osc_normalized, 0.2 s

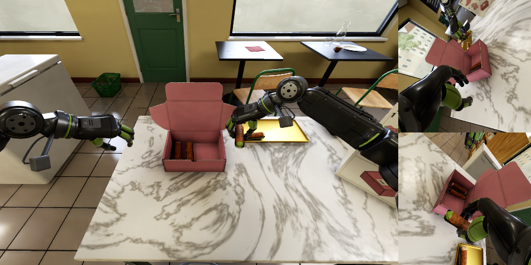R 519 -141 144, 11 -2 -99, 20 98 0, 27, tips 15 25 124, 24 67 125, 6 67 125, -10 43 56, -22 42 51. L 436 252 176, 31 -5 -95, -38 91 -17, 34, tips 15 -22 125, 24 -71 126, 6 -71 125, -10 -40 66, -22 -39 60. Base. Camera 105 1 547, 72 1 -69, 1 -100 0

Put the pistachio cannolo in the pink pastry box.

[-0.022, 0.248, -0.030, 0.008, 0.009, 0.152, 0.73, 0.000, 0.000, 0.000, 0.000, 0.000, 0.000, 0.000, 0.000, 0.000, 0.000, 0.000, 0.000, 0.000, 0.000, 0.000, 0.000, 0.000, 0.000, 0.000, 0.000, 0.000, 0.30, 0.000, 0.000, 0.000, 0.000, 0.000, 0.000, 0.000, 0.000, 0.000, 0.000, 0.000, 0.000, 0.000, 0.000, 0.000, 0.000, 0.000, 0.000]
